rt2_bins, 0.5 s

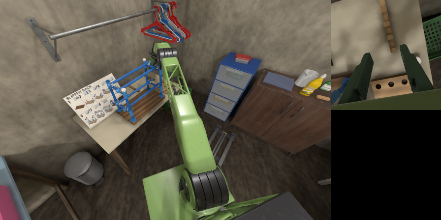R 1246 -101 172, 32 20 -93, 55 -84 1, 48. Base. Camera 14 169 890, 62 -22 -75, -33 -95 0

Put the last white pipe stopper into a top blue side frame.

0 115 57 76 136 116 128 137 128 128 128
